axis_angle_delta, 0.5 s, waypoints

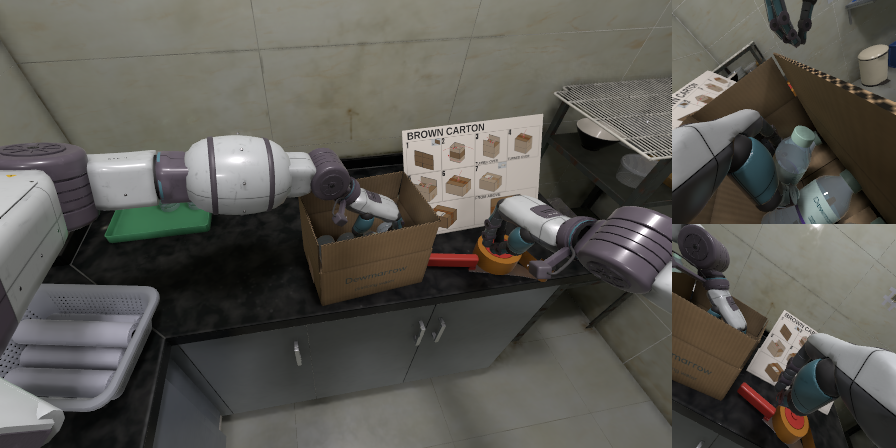R 665 -121 209, 24 13 -96, 83 48 27, 0, tips 20 52 152, 30 66 155, 5 65 154. L 697 122 85, 1 -2 -100, -59 81 -3, 49, tips 22 -22 153, 30 -92 155, 6 -91 154. Base. Head 20 46. Camera 155 28 702, 65 24 -72, 35 -94 0

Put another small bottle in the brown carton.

right position: 0.1 0.0 -0.1; rotation: -0.08 1.00 0.01 0.1; thumb: 0.0 0.2 -0.1; index: 0.0 -0.3 -0.1
left position: 0.0 0.1 -0.5; rotation: 0.61 0.73 0.30 0.1; gripper: 3.5; thumb: 0.0 -1.5 -0.2; index: 0.0 0.9 -0.1; middle: 0.0 0.4 -0.1
base: 0.0 0.0 0.0
